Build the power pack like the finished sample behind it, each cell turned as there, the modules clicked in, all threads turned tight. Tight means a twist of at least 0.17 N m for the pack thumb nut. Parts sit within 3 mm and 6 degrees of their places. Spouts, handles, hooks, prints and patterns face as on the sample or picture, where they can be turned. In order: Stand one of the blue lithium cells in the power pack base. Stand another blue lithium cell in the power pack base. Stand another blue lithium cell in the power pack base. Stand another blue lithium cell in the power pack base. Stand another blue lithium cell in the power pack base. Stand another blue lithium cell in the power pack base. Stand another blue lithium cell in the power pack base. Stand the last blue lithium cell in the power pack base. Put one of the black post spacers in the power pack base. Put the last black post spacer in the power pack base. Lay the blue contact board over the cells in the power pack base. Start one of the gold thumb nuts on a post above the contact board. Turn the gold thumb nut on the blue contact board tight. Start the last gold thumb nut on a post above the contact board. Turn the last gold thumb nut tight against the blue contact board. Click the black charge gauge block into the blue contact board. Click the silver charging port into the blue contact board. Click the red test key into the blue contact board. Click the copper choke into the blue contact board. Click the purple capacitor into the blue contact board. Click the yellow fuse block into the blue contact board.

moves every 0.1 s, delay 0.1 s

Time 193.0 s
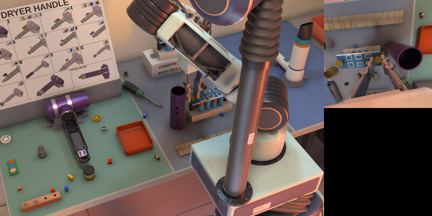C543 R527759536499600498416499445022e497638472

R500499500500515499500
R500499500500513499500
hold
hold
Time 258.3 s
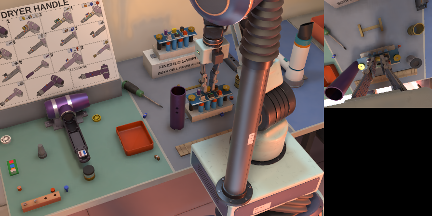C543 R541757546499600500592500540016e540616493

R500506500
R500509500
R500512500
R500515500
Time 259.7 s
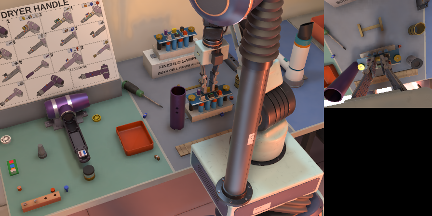C543 R541758546500600500592500540016e540616494

R500499500500500500510
R500499500500500500507
hold
hold
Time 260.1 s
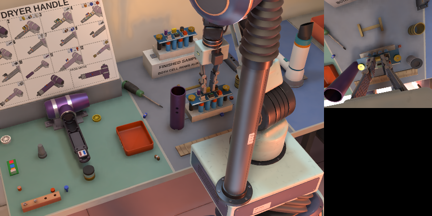C543 R541758546500600500592500540024e540616494

R500495500
R500487500
R500482500
R500483500
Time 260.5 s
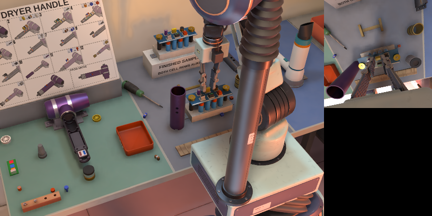C543 R541755546500600500592500540023e541615492

R500488500
hold
hold
hold
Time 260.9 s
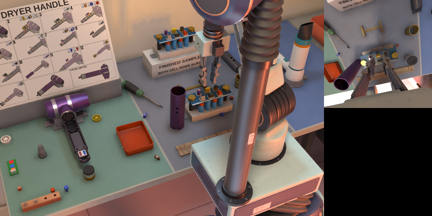C543 R541749546500600500592500540023e543612488

hold
R501487498500500500540
R501473496500500500540
R503464487500500501540
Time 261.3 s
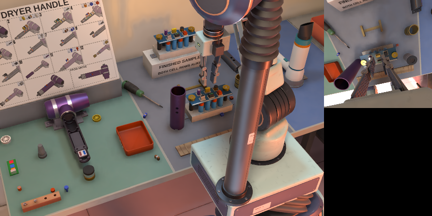C543 R541748546500600500592500540023e544612486

R505462479500500500540
R508468471499500500500
R508476468
R507485474
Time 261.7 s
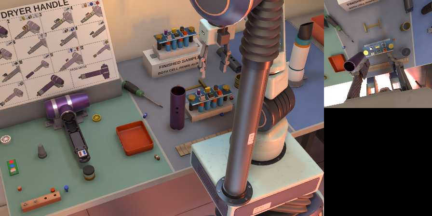C543 R544732537499600501592500540070e555605470

R505491482
R502496491
hold
hold
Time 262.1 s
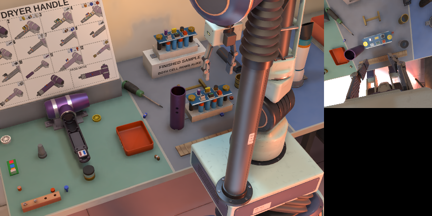C543 R546727529499600501592500539070e565603461

hold
hold
hold
hold
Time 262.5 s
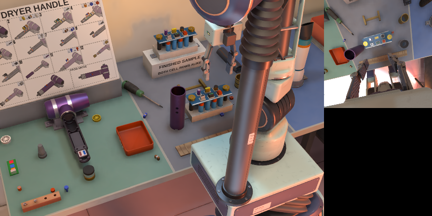C543 R546727529500600500592500540070e564603461

hold
hold
hold
hold
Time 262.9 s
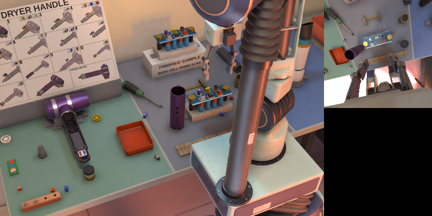C543 R546727529500600500592500540070e564603462

hold
hold
hold
hold
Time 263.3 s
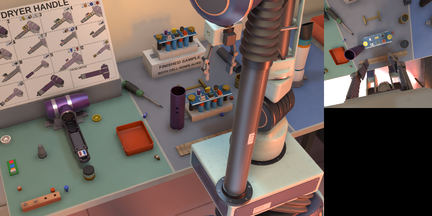C543 R546727529500600500592500540070e564603462

done
